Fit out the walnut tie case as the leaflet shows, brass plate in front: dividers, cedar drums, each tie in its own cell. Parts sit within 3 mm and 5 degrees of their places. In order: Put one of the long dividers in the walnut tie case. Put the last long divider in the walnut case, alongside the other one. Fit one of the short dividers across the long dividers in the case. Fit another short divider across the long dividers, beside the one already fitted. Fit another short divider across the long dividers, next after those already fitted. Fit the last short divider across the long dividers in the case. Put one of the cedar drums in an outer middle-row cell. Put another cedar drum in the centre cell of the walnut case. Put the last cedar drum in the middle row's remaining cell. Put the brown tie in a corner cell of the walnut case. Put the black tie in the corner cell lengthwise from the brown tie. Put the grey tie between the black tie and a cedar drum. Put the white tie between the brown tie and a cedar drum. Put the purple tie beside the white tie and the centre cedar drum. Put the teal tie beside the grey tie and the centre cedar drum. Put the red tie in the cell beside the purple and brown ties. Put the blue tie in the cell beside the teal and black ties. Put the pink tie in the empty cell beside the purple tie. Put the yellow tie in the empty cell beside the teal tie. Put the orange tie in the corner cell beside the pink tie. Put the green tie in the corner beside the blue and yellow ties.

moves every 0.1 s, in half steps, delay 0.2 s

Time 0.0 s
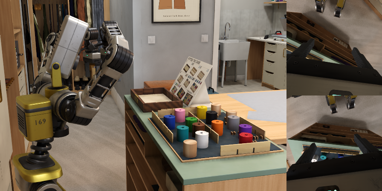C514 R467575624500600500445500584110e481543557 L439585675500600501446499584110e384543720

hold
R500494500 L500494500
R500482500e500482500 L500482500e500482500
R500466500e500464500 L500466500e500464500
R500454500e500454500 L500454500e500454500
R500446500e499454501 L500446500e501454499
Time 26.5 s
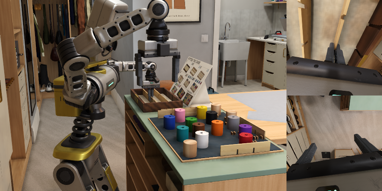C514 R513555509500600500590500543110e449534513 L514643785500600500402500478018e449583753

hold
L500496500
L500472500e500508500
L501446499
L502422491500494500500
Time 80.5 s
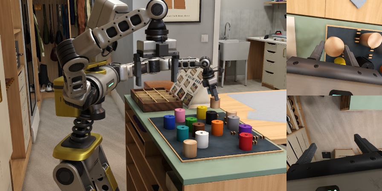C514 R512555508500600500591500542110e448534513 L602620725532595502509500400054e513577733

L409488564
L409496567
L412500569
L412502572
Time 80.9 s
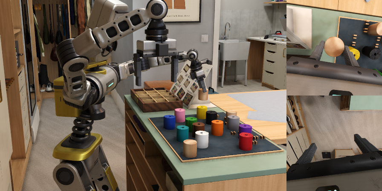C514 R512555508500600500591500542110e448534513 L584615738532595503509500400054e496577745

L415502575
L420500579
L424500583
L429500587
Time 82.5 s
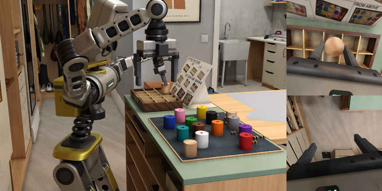C514 R512555508500600500591500542110e448534512 L539620800531595503509500400054e467582754

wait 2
L503518503
L504536504
L503548503
L500552500
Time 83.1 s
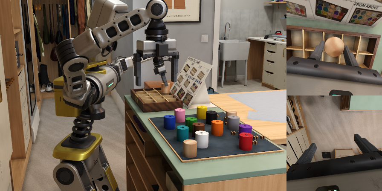C514 R512555508500600500591500542110e448534512 L540623800531595503509500400054e467582754

L497544500
L500528500
L500514500
L500506500500500500511
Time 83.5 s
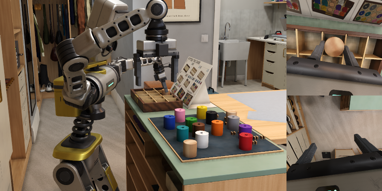C514 R512555508500600500591500542110e448534512 L540633800531595503509500400054e466582754

L500502500
hold
hold
hold
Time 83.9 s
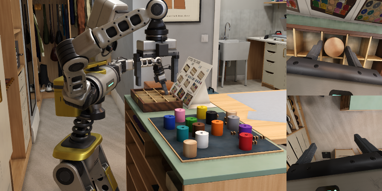C514 R512555508500600500591500542110e448534512 L540634800531595503509500400065e466582754

hold
L504476496
L510452485500500500509
L529452459501498499500
L550466432500496497500e504504498
L561482415500496497500e510504498
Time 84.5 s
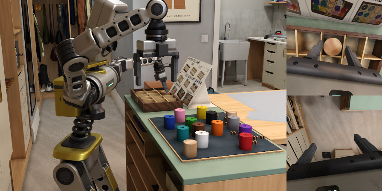C514 R512555508500600500591500542110e448534512 L541628798531595503510500400074e466582754

L564494410500496497500e517500499
L565500408500496497500e523496499
L564500410500496497500
L565500408500496497500
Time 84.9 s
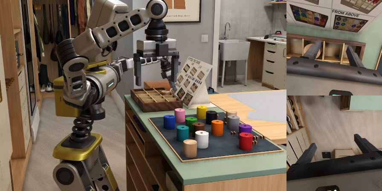C514 R512555508500600500591500542110e448534513 L554624780533594504513500401074e469582754

L565500408500496497500
L565500408500496497500
L565500408500496497500
L564500410501496496500
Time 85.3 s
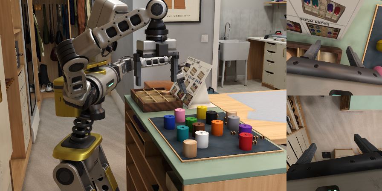C514 R512555508500600500591500542110e448534513 L568624760535594506516500401074e479580752

L565500411
L564498410500498497500e566488470
L564498410498496496500e566486468
L565498411500496494500
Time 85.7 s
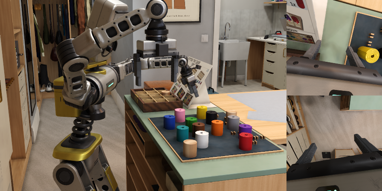C514 R512555508500600500591500542110e448534513 L582624741536593507518500402074e492579747

L565500411501496496500
L565500408501496496500
L565500408501496496500
L564498410501496496500
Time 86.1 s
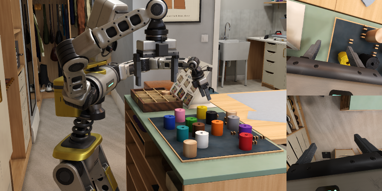C514 R512555508500600500591500542110e448534513 L596624722539592508522500402074e507577738

L564498410500496497500
L564500410500496497500
L563502414501496496500
L550502432
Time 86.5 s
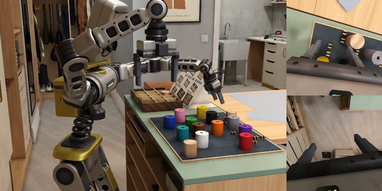C514 R512555508500600500591500542110e448534513 L610624702541591510525499403074e522576722

L534504453501498499500
L516504476
hold
hold
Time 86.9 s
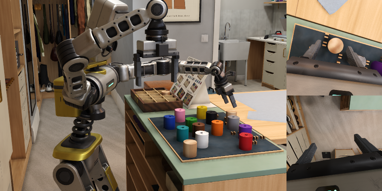C514 R512555508500600500591500542110e448534513 L619625689542590511527500404074e529577709

L500522503500502497500
L500542503
L500548503
L500538500
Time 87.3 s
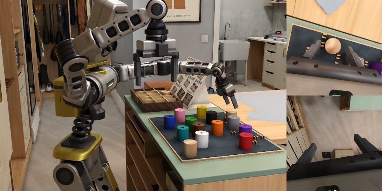C514 R512555508500600500591500542110e448534513 L619628689543590511526500403074e529579710

L500520500
hold
L500500500
L500500500500500500460
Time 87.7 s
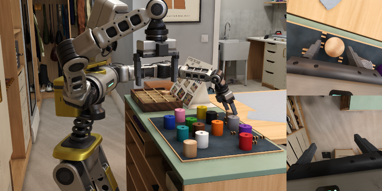C514 R512555508500600500591500542110e448534513 L619634689543590511526500403074e529581710

L500500500500500500460
L500500500500500500460
L500500500500500500490
L500500500500500500490
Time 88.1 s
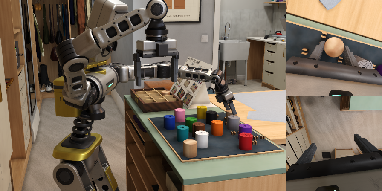C514 R512555508500600500591500542110e448534513 L619634689543590511526500403054e529581711

L500500500500500500490
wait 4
L500474500
L499446501
L485420514500496500500
L469414532500492500500e477456538
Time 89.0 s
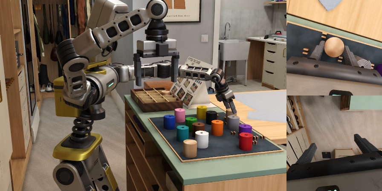C514 R512555508500600500591500542110e448534513 L619629689543590511526500403054e529579711

L451434555500488500500
L434466575500484500500
L426490584500480500500
L422498586500480503500
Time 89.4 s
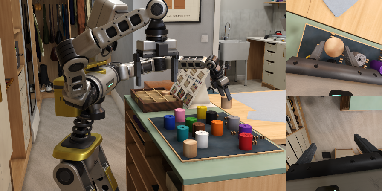C514 R512555508500600500591500542110e448534512 L609615700542589515534500406054e521572723

L422500586500480503500
L422500586500480500500
L422502586500478500500
L423502584499480501500
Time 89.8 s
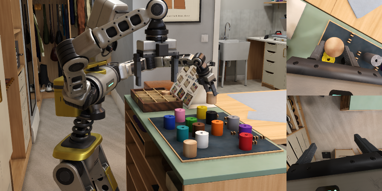C514 R512555508500600500591500542110e448534512 L593615718540589521547500412054e506574738

L423500584500480503500
L422500586501480501500
L422500586500480500500
L423500584500480500500
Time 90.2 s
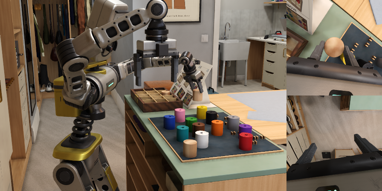C514 R512555508500600500591500542110e448534512 L576615736536590527560500420054e490577748

L423498584499480501500
L423500584500480503500
L423500584501480501500e428522509
L423500584500480500500e431528506
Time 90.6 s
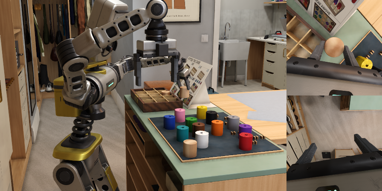C514 R512555508500600500591500542110e448534512 L560615754531590531571500430054e473581753

L423500584500480500500e434526503
L423500584500480500500
L422500583501480501500
L422500583501478501500
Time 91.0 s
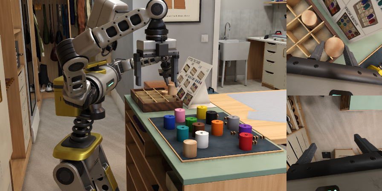C514 R512555508500600500591500542110e448534512 L543615772526590535581499441054e459586754

L423500584500478500500
L426500581500480500500e463514494
L440502565500484500500
L459504544500490500500
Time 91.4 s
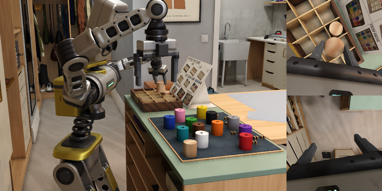C514 R512555508500600500591500542110e448534512 L527615790520590539589500454054e449589752

L479502524
L493500507501498501500
hold
hold
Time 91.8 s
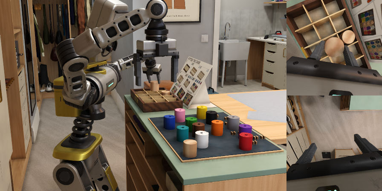C514 R512555508500600500591500542110e448534513 L521616796518590540591500458054e446590752

hold
hold
L503524503
L505548507
L503564505
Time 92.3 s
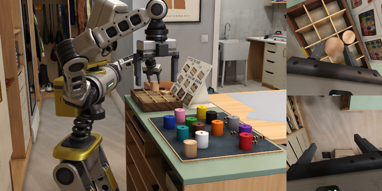C514 R512555508500600500591500542110e448534513 L521618796518590540591500458054e446589752

L501568501e490510496
L499556499e493514496
L500538500
L500520500
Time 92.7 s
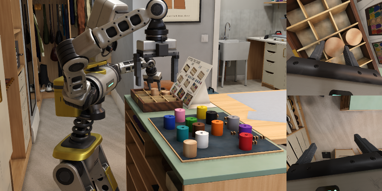C514 R512555508500600500591500542110e448534513 L522631797518590540591501459054e444591751

L499510499500500500511
hold
L500500500
hold
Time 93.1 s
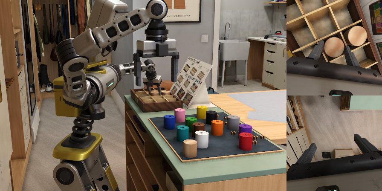C514 R512555508500600500591500542110e448534512 L522634797518590540591500458065e444592751

hold
hold
L501476490
L503452476497502500509
L509450441496504502500
